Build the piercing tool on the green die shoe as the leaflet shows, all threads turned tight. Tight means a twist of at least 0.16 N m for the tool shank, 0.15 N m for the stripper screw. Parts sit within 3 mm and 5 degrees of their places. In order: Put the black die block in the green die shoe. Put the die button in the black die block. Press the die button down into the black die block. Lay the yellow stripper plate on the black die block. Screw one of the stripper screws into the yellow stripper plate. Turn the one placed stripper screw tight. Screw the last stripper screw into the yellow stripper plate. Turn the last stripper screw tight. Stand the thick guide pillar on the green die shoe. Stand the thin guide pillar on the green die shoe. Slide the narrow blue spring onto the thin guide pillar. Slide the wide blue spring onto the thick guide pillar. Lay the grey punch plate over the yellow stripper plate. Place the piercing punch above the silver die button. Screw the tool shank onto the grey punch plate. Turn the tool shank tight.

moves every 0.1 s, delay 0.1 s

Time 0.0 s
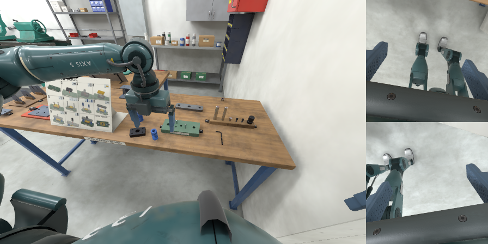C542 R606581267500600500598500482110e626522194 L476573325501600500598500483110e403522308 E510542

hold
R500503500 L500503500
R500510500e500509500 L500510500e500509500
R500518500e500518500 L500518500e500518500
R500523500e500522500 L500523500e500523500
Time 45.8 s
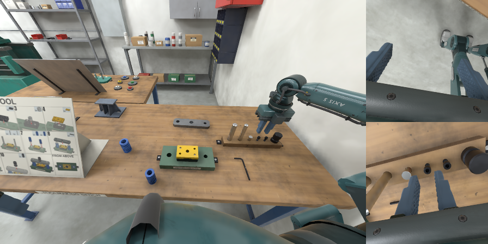C541 R587600345500600501600500493023e625542279 L391589269500600500598500522097e369543197 E487541

R499518500
R500516500500500499500
R500512500
R500507500
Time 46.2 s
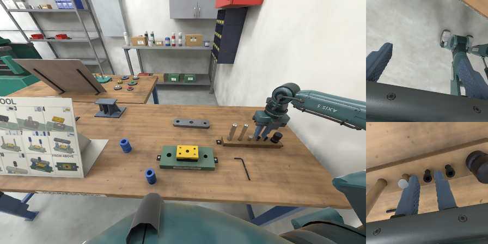C541 R587607345501600500600499493023e624543279 L391589269500600500598500522097e369543197 E487541

R500504500
hold
hold
R500500500500500500477
hold
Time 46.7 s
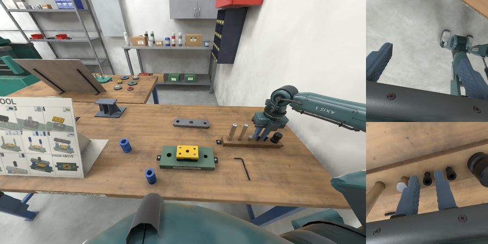C541 R587609345501600500600499493023e624544280 L391589269500600500598500522097e369543197 E487541

hold
hold
hold
hold
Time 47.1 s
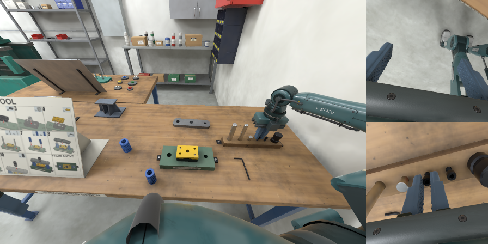C541 R587609345501600500600499493012e624544280 L391589269500600500598500522097e369543197 E487541

R500485500
R499470499
R498465498500499500500
R495469496499497500500
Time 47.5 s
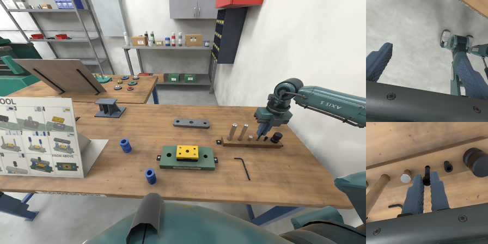C541 R587601345501600501600499493012e625543279 L391589269500600500598500522097e369543197 E487541

R487479490499493500500
R478490483500488500500
R471496480500485500500
R466498480500483500500
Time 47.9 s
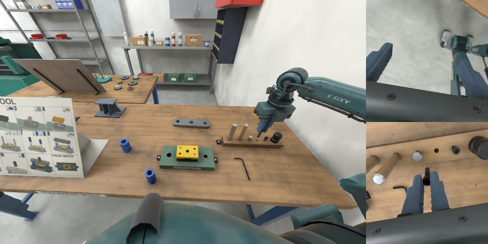C541 R580593339501600501600499506012e625541279 L391589269500600500598500522097e369543197 E487541

R461499484500482501500e494497513 Le499500500
R459499488499482501500e490497520
R458499491499482500500e486499525
R458499492500482500500e484500527
